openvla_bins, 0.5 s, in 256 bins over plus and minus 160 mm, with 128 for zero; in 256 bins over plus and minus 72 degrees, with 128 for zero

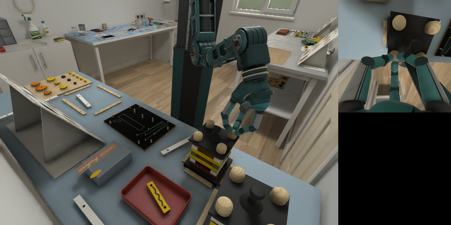R 198 48 522, -15 81 57, -46 -57 68, 10, tips 0 -12 152, 12 7 152, -12 7 152. Base. Camera 501, 3 -81 -58

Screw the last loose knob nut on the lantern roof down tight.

128 127 128 143 46 70 28 128 122 130 130 130 129 121 132 131 128 128 128
